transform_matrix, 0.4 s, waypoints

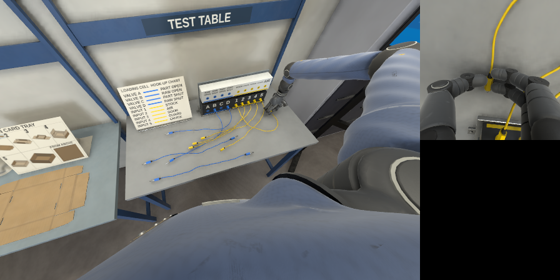R 738 -729 7, 2 0 -100, -11 99 0, 5, tips 0 -16 159, 15 11 161, -15 13 161. Base. Head -17 57. Camera 123 -31 840, 51 -15 -84, -29 -96 0
matrix: -0.994 -0.107 0.020 0.738 -0.107 0.994 0.003 -0.729 -0.021 0.001 -1.000 0.007; gripper: 0.005; thumb: 0.000 -0.016 0.159; index: 0.015 0.011 0.161; middle: -0.015 0.013 0.161
base: 0.000 0.000 0.000
head: -0.299 1.001

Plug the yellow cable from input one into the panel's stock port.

matrix: -0.994 -0.107 0.024 0.739 -0.107 0.994 0.005 -0.728 -0.024 0.002 -1.000 0.031; gripper: 0.000; thumb: 0.000 -0.004 0.151; index: 0.015 0.002 0.156; middle: -0.015 0.003 0.155
base: 0.000 0.000 0.001
head: -0.297 1.000
